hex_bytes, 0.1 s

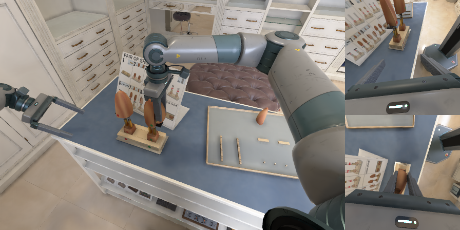R -44 462 447, 0 100 0, -33 0 -95, 33. L -425 544 474, 79 62 2, 2 0 -100, 128. Base. Head -19 46. Camera 677, 0 72 69, 100 0 0

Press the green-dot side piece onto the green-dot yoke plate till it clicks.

7FF7FB8107F78047F5D0C800800800800800800000800800800800800
